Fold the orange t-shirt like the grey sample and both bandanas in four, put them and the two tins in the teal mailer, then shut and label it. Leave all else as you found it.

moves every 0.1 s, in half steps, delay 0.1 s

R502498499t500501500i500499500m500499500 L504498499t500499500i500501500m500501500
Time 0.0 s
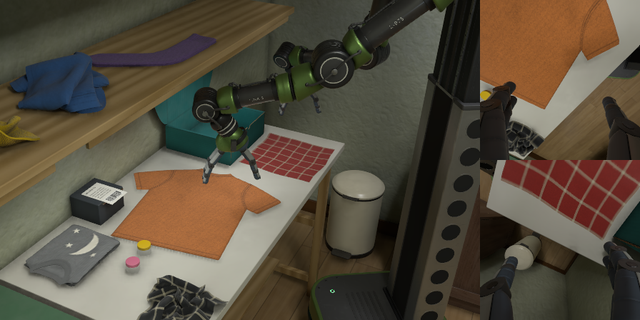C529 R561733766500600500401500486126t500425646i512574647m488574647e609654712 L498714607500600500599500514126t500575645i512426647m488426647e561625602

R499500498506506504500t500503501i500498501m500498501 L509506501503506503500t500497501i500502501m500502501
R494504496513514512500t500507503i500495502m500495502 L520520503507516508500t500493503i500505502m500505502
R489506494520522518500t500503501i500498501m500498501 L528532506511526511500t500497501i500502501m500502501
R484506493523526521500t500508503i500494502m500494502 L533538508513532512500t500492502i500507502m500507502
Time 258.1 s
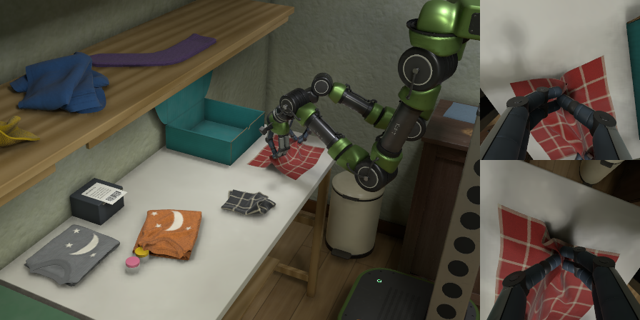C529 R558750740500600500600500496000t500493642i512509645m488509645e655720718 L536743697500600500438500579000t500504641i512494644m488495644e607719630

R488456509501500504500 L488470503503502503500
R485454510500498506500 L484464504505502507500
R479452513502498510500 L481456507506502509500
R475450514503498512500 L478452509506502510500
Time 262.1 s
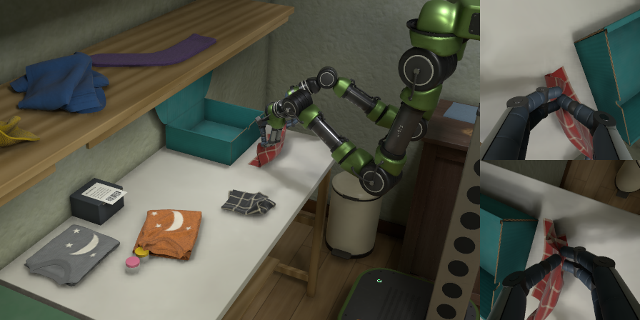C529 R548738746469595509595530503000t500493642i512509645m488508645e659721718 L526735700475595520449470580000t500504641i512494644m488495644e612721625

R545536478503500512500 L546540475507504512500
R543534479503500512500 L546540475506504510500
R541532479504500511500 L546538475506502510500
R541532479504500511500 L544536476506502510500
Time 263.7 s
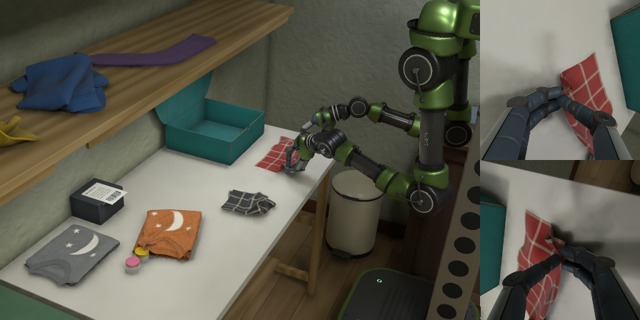C529 R567752737452587514588548505000t500493642i512509645m488508645e692721708 L547752690460587531459453578000t500504641i512494644m488495644e640720601

R510496494494512507500 L510496494509484496500
R514496492494512507500t500510496i500490496m500491496 L514496492t500493497i500507497m500507497
R516496492t500498500i500500499m500501499 L514496492506490500500t500504502i500498501m500497501
R516496492t500490503i500507501m500508501 L514496492503496501500t500513504i500490502m500489502
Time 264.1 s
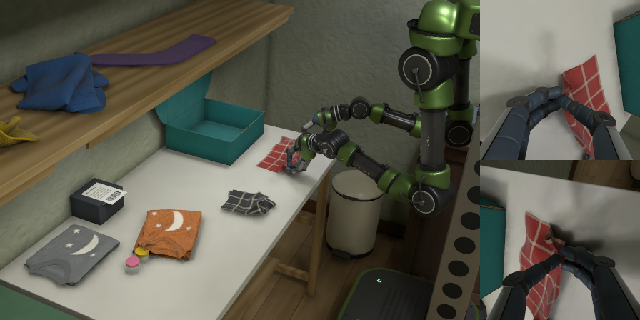C529 R568751736451586514587550500000t500493642i512509645m488508645e694720708 L548752689460586531453451574000t500504641i512494644m488495644e641720599

R514496492t500489503m500508501 L514496492500500500500t500513504i500490502
R512496493t500488503i500510502m500510502 L511494496t500513503i500489502m500489502
R513496495t500494501i500506501 L511494496500502500500t500506501i500494501m500495501
R515496494t500495500i500505500m500506500 L511496496t500505500i500494500m500495500
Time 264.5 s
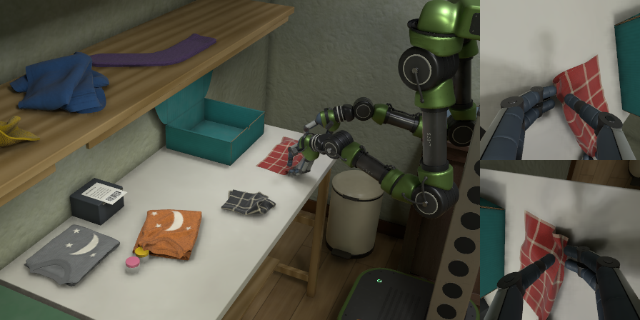C529 R570751735450586514586550498016t500483645i512516646m488516646e697719708 L550751688459586532452451573015t500517645i512485646m488484646e642719597

R516494492t500497500i500504500m500504500 L514496492498502501500t500503500i500496500m500496500
R520492490503496497500 L516492492496506500500t500503500i500497500
R523490489503492492500t500498500i500503500m500503500 L520490490493510498500t500503500i500497500m500497500
R523486489504488490500t500498500m500502500 L520486492491512499500
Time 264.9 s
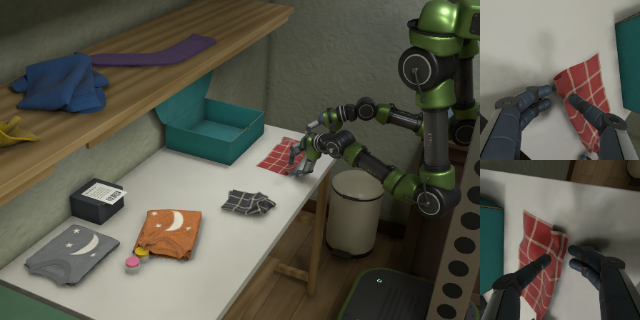C529 R572750734451586514587550499026t500478645i512521646m488521646e699719708 L552750687460586531454451574026t500522645i512479647m488479647e643719596

R520482492504488488500t500498500i500502500m500502500 L517482495488514498500t500503500i500497500m500497500
R512474502502486484500 L508472503484520493500t500502500
R502466510498486479500t500499500i500501500m500501500 L498466512478526487500t500502500i500497500m500497500
R491458521496486474500t500499500i500501500 L489458522474532482500i500498500
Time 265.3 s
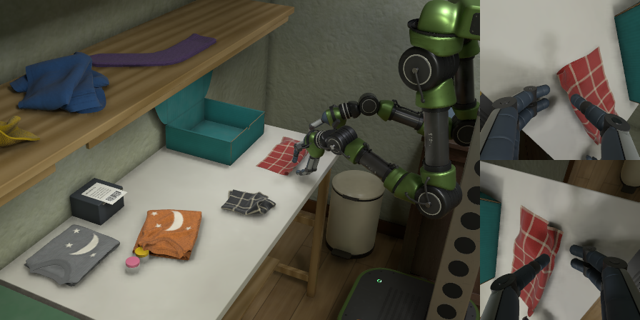C529 R576748733456589513590544506031t500476646i512523646m488523647e699719707 L555748686464588529459457580032t500525645i512476647m488476647e643719596

R484454526495486472500t500498500i500502500m500501500 L483454528473536481500t500503500i500498500m500497500
R484454530497486471500i500501500m500501500 L480454532473536481500t500502500
R485458532497488471500t500499500 L481460533473536481500t500502500i500498500
R489464532497488475500 L485470538477538485500
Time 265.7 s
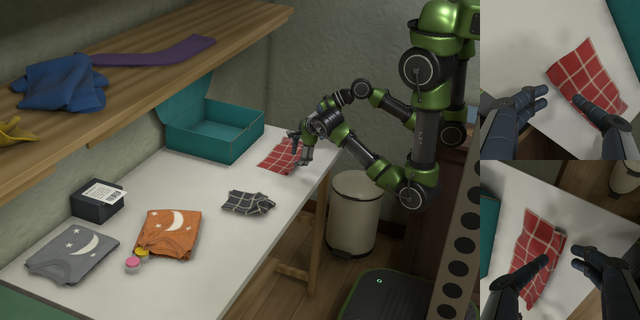C529 R574741737469595508594530513034t500474646i512525647m488524647e686722709 L553741690478595521472473592037t500528645i512474647m488473647e631722609

R492472535497490482500i500501500m500501500 L487480542482538488500t500502500i500498500m500499500
R498480538499490486500 L489492548486540491500t500501500
R500486539499492487500 L490498551486540493500t500501500m500498500
R501490540497492488500 L492504555487540494500t500501500i500499500
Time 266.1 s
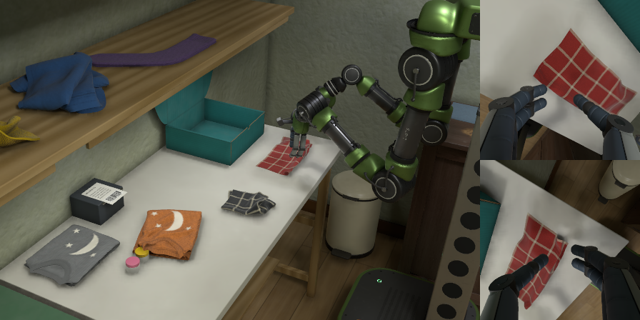C529 R573736742480598505596519518035t500474646i512525647m488525647e673722713 L550738697489599513491486599040t500529646i512472647m488472647e617722621

R501492540497492488500t500499500 L492506555487540494500i500499500
R501492540497492488500 L492508557486540493500t500501500i500499500
R500494539497492488500 L492506557486540493500t500502500i500498500m500498500
R500492539497492488500 L492506555488540492500
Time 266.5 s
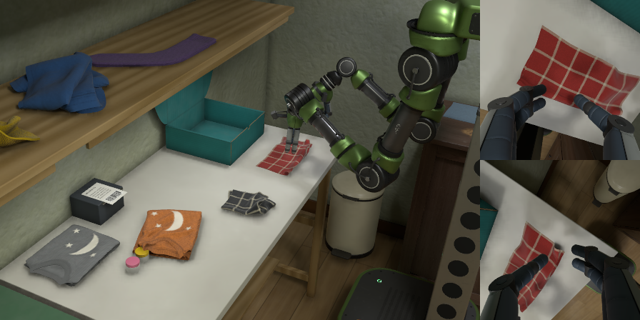C529 R573735749487599503597512523035t500473646i512526647m488525647e666722717 L549739706495600507514494599042t500530646i512471647m488471647e607719631

R500492537497492488500 L492506550489538494500t500501500
R500494526499494492500 L495504536492526497500
R501496514 L499500520497514497500
hold
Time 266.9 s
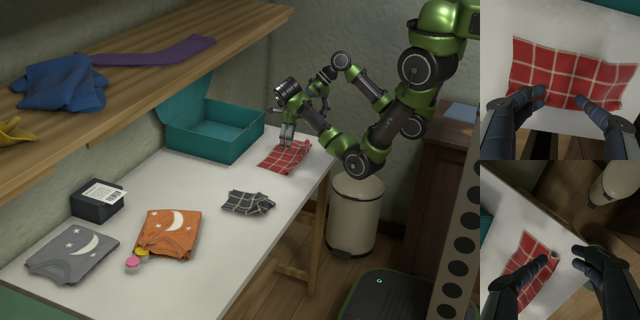C529 R572734755492600502596507527036t500473646i512526647m488525647e659721721 L547740714500600501532499595045t500532646i512470647m488469647e599715640

L502498499
hold
hold
L499520509498502501500
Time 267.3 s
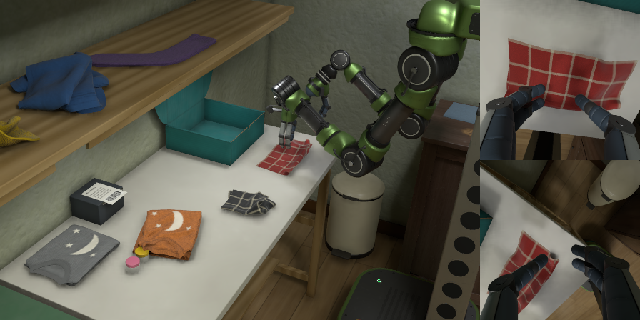C529 R573734756493600502596506527036t500473646i512526647m488525647e659721722 L547740715501600500536499593045t500532646i512469647m488469647e598714641

L501540519497506503500
L502554527497508503500
L501556530497508503500
L500548522
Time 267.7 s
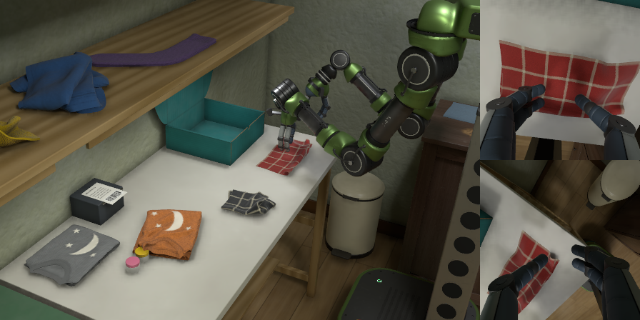C529 R572734756493600502596506527036t500473646i512526647m488525647e659721722 L547745718500600499538501592045t500532646i512469647m488469647e598714642

L500536511498504501500
L501528504
L500522500
L502516499
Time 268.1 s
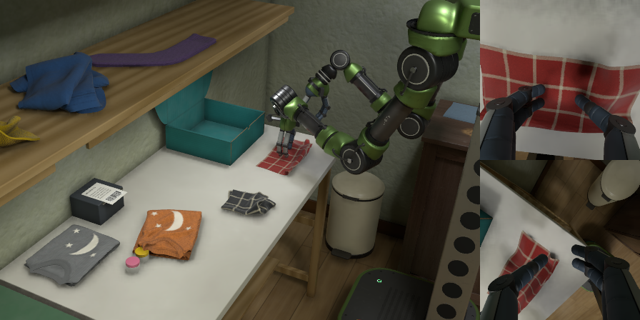C529 R572734756493600502596506527036t500473646i512526647m488525647e659721722 L547752721499600497541503591045t500532646i512469647m488469647e598713644

hold
L501506497
hold
hold
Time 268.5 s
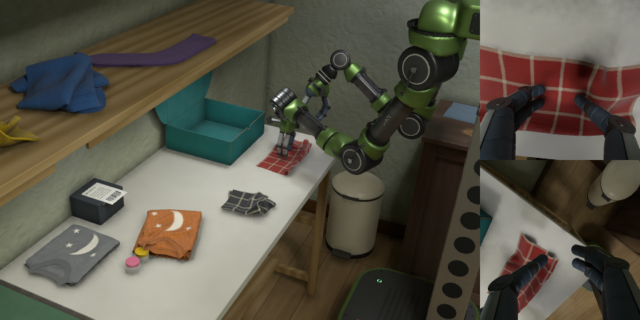C529 R573734756493600502596506527036t500473646i512526647m488525647e659721722 L547754721499600498541502591044t500531645i512469647m488469647e598713644

Lt500499500i500502499m500502499
Lt500493499i500506499m500507499
Lt500487497i500510498m500511498
Lt500486497i500511498m500511498
Lt500486496i500512497m500512497
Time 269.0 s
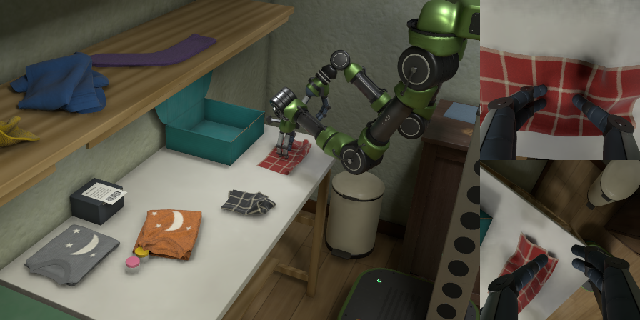C529 R573734756493600502596506527036t500473646i512526647m488525647e659721722 L547754721499600498541502591038t500528644i512473646m488473646e598713644

Lt500492499i500508499m500508499
Lt500498500i500504500m500504500
Lt500502502i500499501m500500501
Lt500507503i500495502m500495502
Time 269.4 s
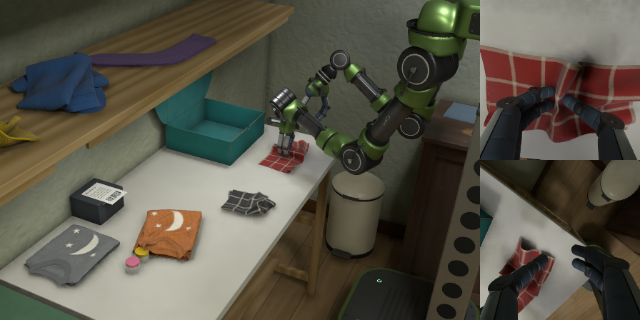C529 R572734756493600502596506527036t500473646i512526647m488525647e659721722 L547754721499600498541503591011t500513642i512485644m488485644e598713644

Lt500510503i500492502m500493502
Lt500510502i500492502m500492502
Lt500509502i500493502m500493502
Lt500504502i500498501m500498501
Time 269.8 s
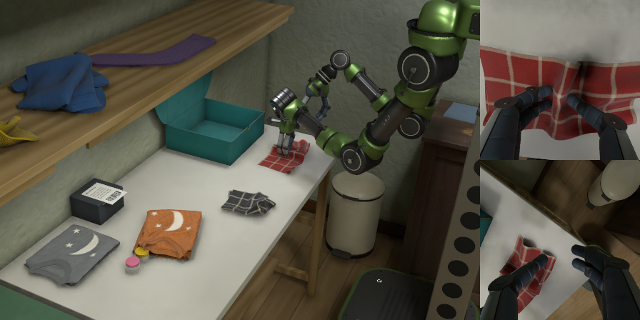C529 R572734756493600502596506527036t500473646i512526647m488525647e659721722 L547754721499600498541503591021t500519644i512480645m488481645e598713644

Lt500498500i500501500m500502500
Lt500491497i500507498m500507498
Lt500485495i500512497m500512497
Lt500486495i500512497m500512497
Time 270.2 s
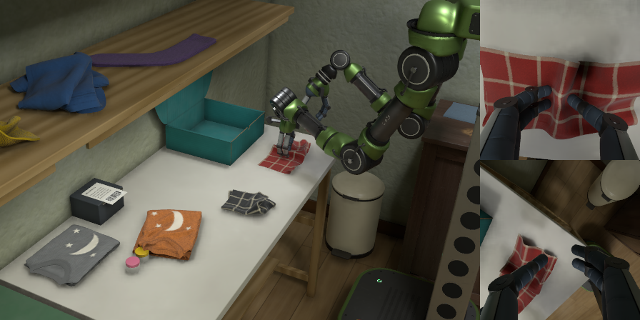C529 R572734756493600502596506527036t500473646i512526647m488525647e659721722 L547754721499600498541503591019t500517643i512481645m488482645e598713644

Lt500487495i500512497m500512497
Lt500492498
Lt500495499i500505499m500505499
Lm500505499
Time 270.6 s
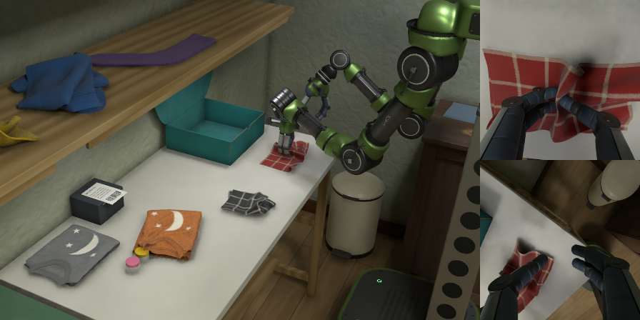C529 R572734756493600502596506527036t500473646i512526647m488525647e659721722 L547754721499600498541503591000t500507640i512490643m488490643e598713644

Lt500493498i500507498m500507498
Lt500492497i500508497m500508497
Lt500488495i500511496m500511496
Lt500487494i500512495m500512495
Lm500513495
Li500513495
hold
Lt500486493
Lm500513494
L502500499
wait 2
L501486497
L501472497
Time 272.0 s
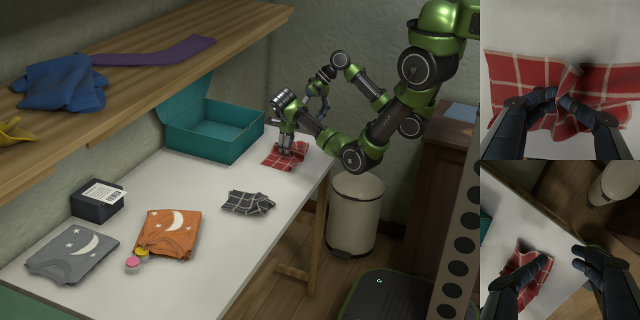C529 R572734756493600502596506527036t500473646i512526647m488525647e659721722 L547754721499600498541503591000t500507641i512490645m488490645e598713644

L500458500
L501452502
L501448502504500499500
L503446503506500498500
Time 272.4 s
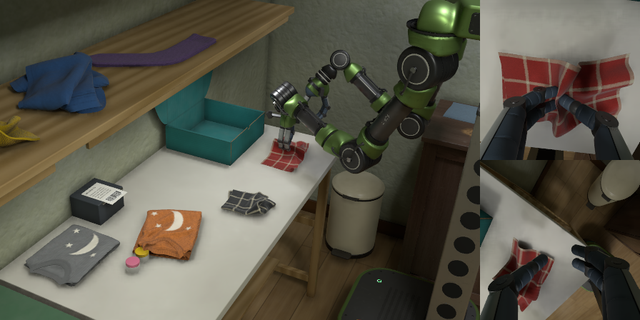C529 R572734756493600502596506527036t500473646i512526647m488525647e659721722 L547748721499600498541502591000t500507641i512490645m488490645e597713644

L501442504507500497500
L502442506507500497500
L502440506509500494500
L502440506509500496500
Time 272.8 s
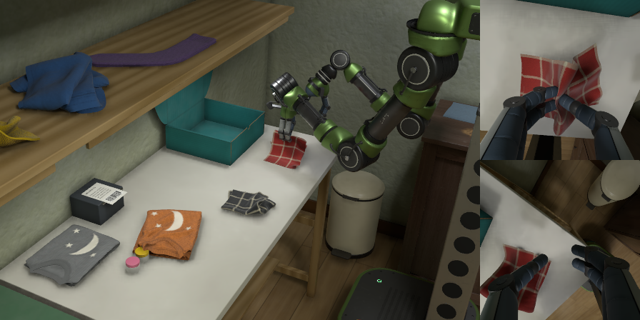C529 R572734756493600502596506527036t500473646i512526647m488525647e659721722 L547739722501600502541498591000t500507641i512490645m488490645e596712646

L501440504509500494500
L501440504507500497500
L502440506507500497500
L502444506507500497500
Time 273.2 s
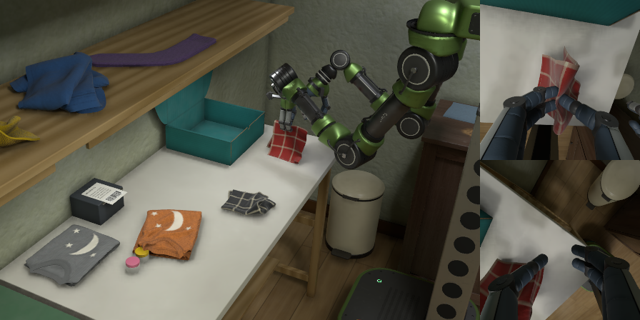C529 R572734756493600502596506527036t500473646i512526647m488525647e659721722 L547729723503600507541493591000t500507641i512490645m488490645e593711647

L501460504
hold
hold
L502496499
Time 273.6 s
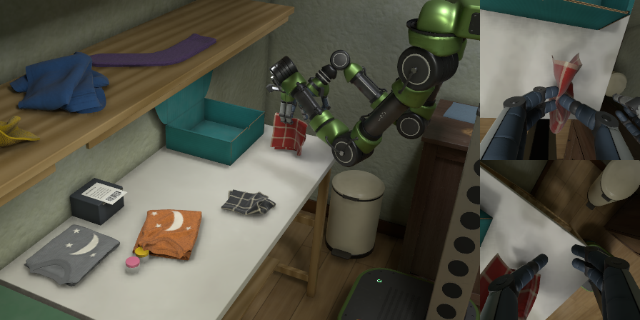C529 R572734756493600502596506527036t500473646i512526647m488525647e659721722 L547723724504599509541490591000t500507641i512490645m488490645e591709648

hold
hold
hold
hold
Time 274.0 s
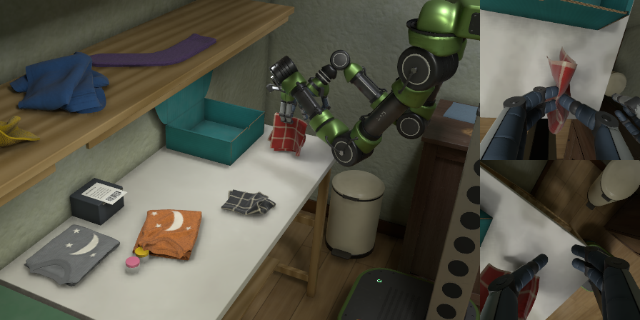C529 R572734756493600502596506527036t500473646i512526647m488525647e659721722 L547723724504599509541490591000t500507641i512490645m488490645e591709648

hold
hold
hold
hold
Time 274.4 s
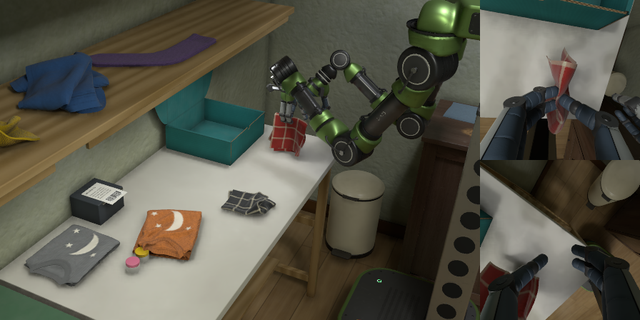C529 R572734756493600502596506527036t500473646i512526647m488525647e659721722 L547723724504599509541490591000t500507641i512490645m488490645e591709648

hold
L501500497502500499500
L500510496504500499500
L497520493507500497500
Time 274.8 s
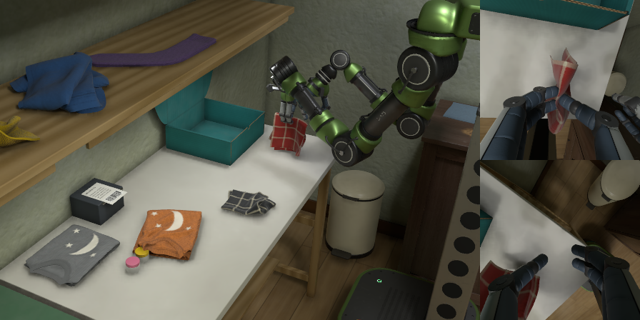C529 R572734756493600502596506527036t500473646i512526647m488525647e659721722 L547723724504599510541489591000t500507641i512490645m488490645e591709648

L496528489511500496500
L492530484511500496500
L489532477510500494500
L487532473511500496500
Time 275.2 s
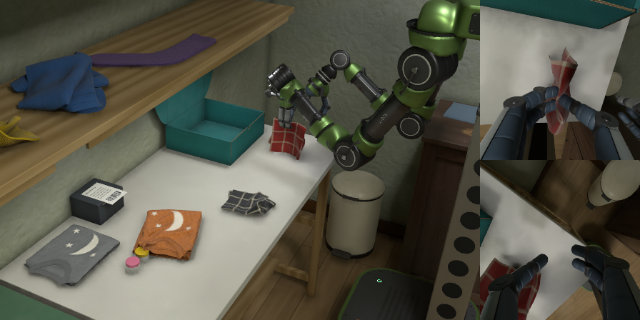C529 R572734756493600502596506527036t500473646i512526647m488525647e659721722 L546727723507599515540484590000t500507641i512490645m488491645e592711645

L485534467515500494500
L485538463517500493500
L483538462518500491500
L482540460518500491500
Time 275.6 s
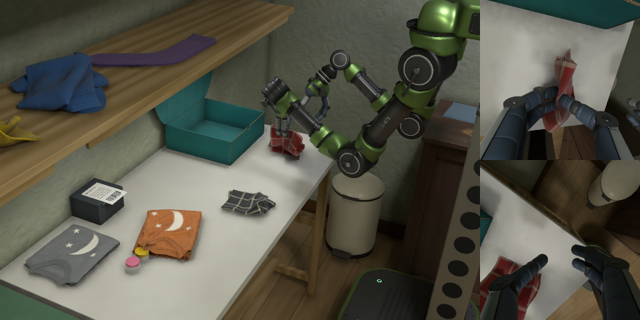C529 R572734756493600502596506527036t500473646i512526647m488525647e659721722 L544733718510597523540475588000t500507641i512490645m488491645e594713640

L481540458518500491500
L480540456519498493500
L480538456517498493500
L480536456515500494500
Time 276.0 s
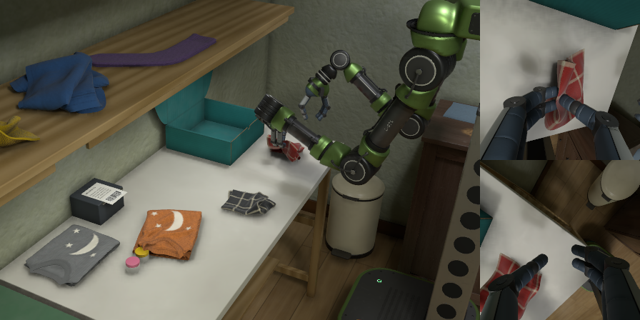C529 R572734756493600502596506527036t500473646i512526647m488525647e659721722 L541740711515593533538464585000t500507641i512490645m488491645e596716633

L479534457513500495500
L480534456513500495500
L481530458513500495500
L481528458513500495500
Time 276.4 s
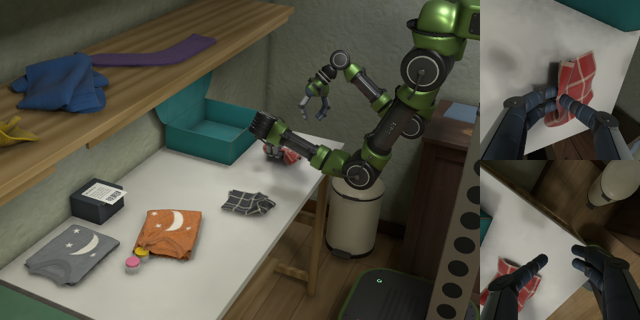C529 R572734756493600502596506527036t500473646i512526647m488525647e659721722 L537746704518590540536456582000t500507641i512490645m488491644e597717629

L481524462510500494500
L483520464509500494500
L485516467509500496500
L486514469507500497500
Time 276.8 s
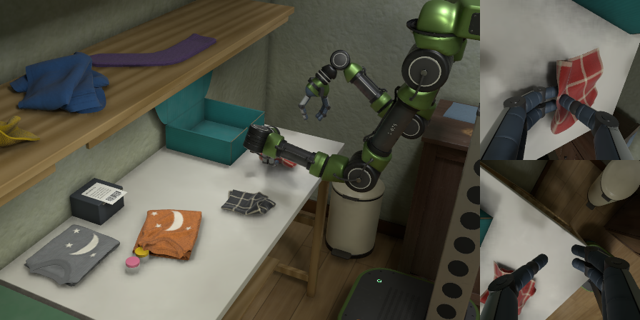C529 R572734756493600502596506527036t500473646i512526647m488525647e659721722 L535750699520587545535450579000t500507641i512490645m488491644e596717626

L491510478506500498500
hold
L500500496
hold
